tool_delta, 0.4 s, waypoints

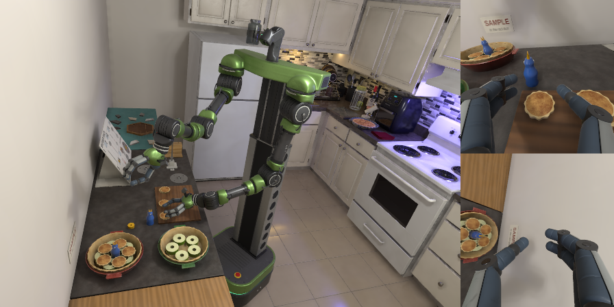R -285 635 902, -60 48 -64, -37 -87 -31, 26, tips 0 -22 145, 12 21 147, -12 21 146. L -199 995 1180, -89 29 -35, -31 16 94, 63, tips 0 41 145, 12 -39 146, -12 -40 146. Camera 1916, 6 47 88, 99 -13 0

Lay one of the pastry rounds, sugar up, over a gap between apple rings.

R498500500500500500501t500499500i500501500m500500500 L495504502499501501501t500500500i500500500m500500500
